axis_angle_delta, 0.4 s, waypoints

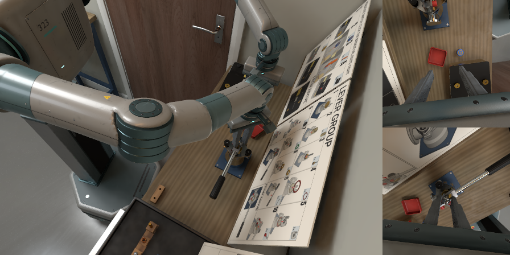R 696 -19 151, 0 0 -100, -79 -61 0, 26. L 715 181 166, 0 0 -100, -98 20 0, 70. Base. Camera 661 -497 903, -16 54 -83, 96 29 0

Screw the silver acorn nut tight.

right position: 0.0 0.0 0.0; rotation: 0.00 0.00 1.00 58.4
base: 0.0 0.0 0.0
